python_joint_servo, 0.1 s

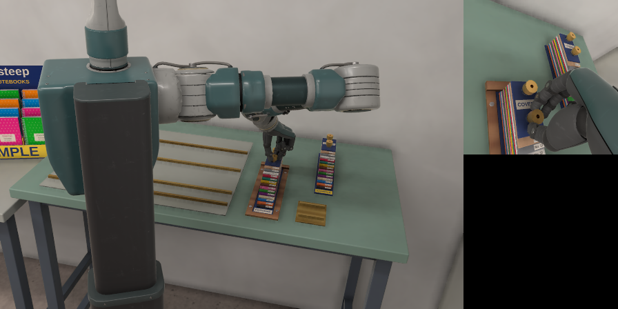R joints 70 102 -99 129 -145 72 -73, 331 -465 80, 0 -1 -100, 47 -88 0, 13, tips 15 33 124, 24 62 125, 6 60 125, -10 40 65, -21 39 58. Torso joints 743. Base. Camera -854 7 768, 84 -24 -48, -25 -97 4
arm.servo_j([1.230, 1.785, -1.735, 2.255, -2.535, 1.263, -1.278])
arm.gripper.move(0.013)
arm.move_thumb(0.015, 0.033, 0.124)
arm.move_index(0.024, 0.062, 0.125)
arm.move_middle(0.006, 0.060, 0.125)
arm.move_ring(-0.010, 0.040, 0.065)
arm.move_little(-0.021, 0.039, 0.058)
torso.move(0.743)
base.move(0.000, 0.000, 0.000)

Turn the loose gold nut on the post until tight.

arm.servo_j([1.232, 1.782, -1.733, 2.253, -2.530, 1.270, -1.273])
arm.gripper.move(0.000)
arm.move_thumb(0.016, 0.050, 0.118)
arm.move_index(0.023, 0.052, 0.122)
arm.move_middle(0.005, 0.053, 0.122)
arm.move_ring(-0.010, 0.040, 0.062)
arm.move_little(-0.020, 0.039, 0.055)
